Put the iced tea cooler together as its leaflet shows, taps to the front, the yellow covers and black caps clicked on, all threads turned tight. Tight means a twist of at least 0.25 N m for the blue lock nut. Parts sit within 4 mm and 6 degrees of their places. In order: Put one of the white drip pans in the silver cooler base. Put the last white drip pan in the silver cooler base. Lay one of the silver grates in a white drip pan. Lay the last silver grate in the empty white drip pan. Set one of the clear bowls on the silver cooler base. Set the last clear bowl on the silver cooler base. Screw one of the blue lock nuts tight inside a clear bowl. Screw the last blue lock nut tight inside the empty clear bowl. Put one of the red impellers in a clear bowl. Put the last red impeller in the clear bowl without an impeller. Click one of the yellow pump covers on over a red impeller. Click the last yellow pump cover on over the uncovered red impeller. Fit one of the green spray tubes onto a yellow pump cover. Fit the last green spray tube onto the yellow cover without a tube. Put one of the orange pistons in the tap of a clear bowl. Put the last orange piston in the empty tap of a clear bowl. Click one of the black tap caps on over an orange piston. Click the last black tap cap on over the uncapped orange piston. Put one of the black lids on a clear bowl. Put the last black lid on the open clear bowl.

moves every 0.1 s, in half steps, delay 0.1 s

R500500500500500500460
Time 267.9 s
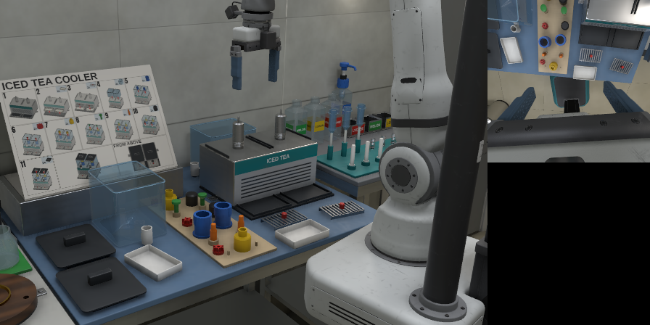C520 R508577583500600499569500572110e571496517

R493508491500490500460
R478520475500476500460
R461544455500460500460
R451568441500448500460
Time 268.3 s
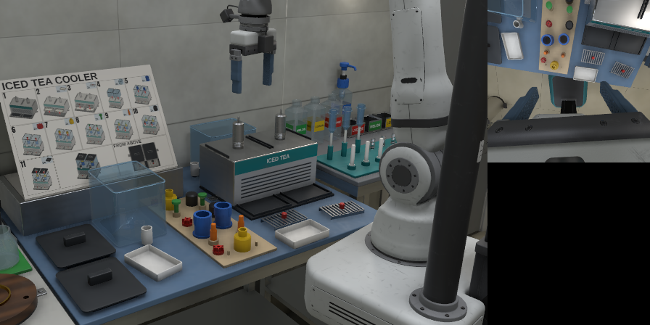C520 R506579580500600499562500579095e570496517

R444588436500440500460
R442598434500438500460
R442602434500438500460
R444602434500440502460
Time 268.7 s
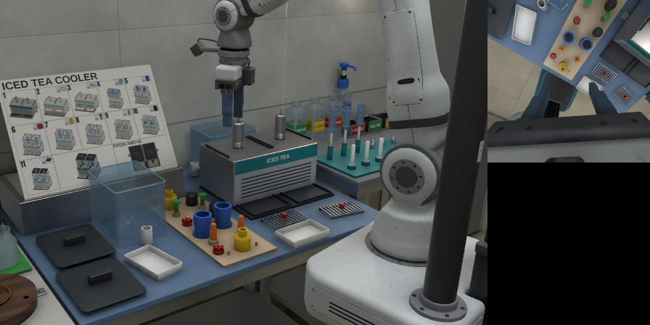C520 R495597567501600500525500597059e564497518

R444602436500440502464
R444604436500440502500
R444606438500442500500
R446606437500444500500
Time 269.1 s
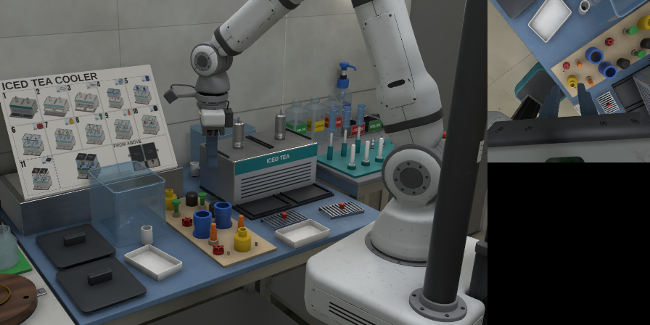C520 R484618554500600500484500599023e551501520

R448606439500444500500
R449608441498444502500
R451608445498448502500
R454608448500452502500
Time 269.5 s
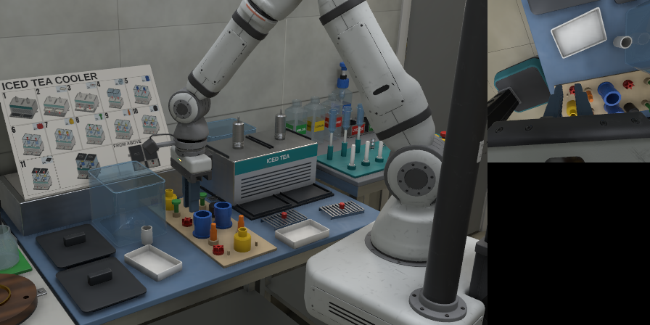C520 R474640541500600500447500585018e534509522

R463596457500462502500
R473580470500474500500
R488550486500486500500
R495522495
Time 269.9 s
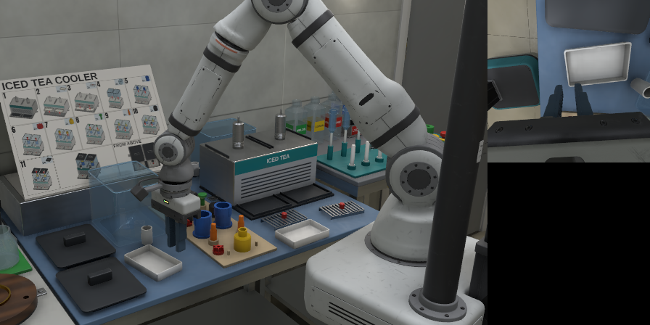C520 R467658534501600500429500570018e518520521

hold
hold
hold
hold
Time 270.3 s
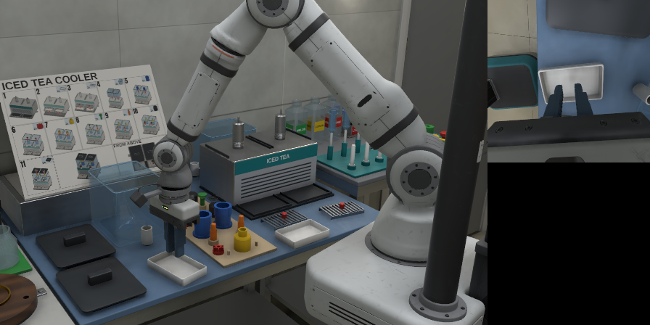C520 R467659533500600500428500569018e516522521

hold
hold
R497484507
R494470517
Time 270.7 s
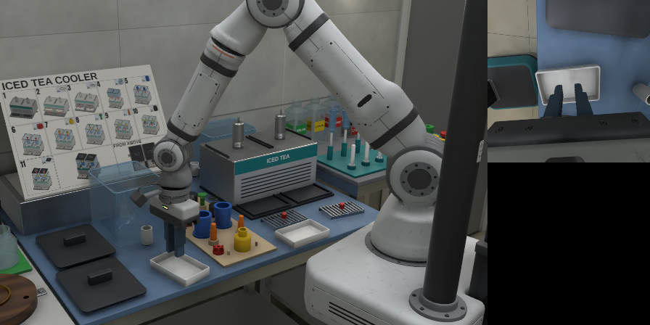C520 R467659533500600500428500569018e516522521

R484472539500498502500
R475494560
R470524569
R471544565
